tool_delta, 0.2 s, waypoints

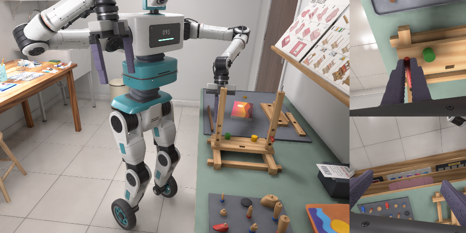R -176 230 772, 12 99 -7, 45 0 89, 128. L 216 505 1012, -4 94 -34, 99 0 -11, 11. Base. Camera 1379, 1 44 90, 100 -3 0

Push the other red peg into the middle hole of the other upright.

R500500500500501500500 L496500501500500499489 B500500500
